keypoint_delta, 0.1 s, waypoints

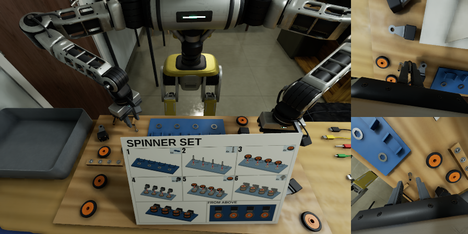R -196 510 391, 0 100 -1, -54 0 -84, 34. L 302 503 289, 0 100 0, -99 0 11, 8. Base. Camera 593, -3 78 62, 100 4 0

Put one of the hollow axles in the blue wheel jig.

R500500500 L445505527508501500492501500 B500500500
